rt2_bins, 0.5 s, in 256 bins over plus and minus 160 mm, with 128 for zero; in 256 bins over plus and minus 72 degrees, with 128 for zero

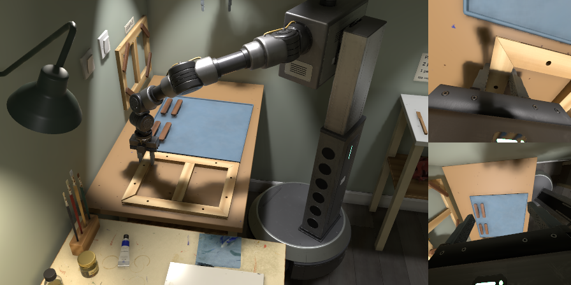R 570 32 452, 0 0 -100, -79 -61 0, 110. L 437 651 14, 0 0 -100, -88 -47 0, 39. Base. Camera -615 1512 1163, 49 -61 -62, -78 -63 1

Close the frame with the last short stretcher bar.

0 128 128 128 128 128 128 0 127 128 128 128 128 128 187 128 128 128
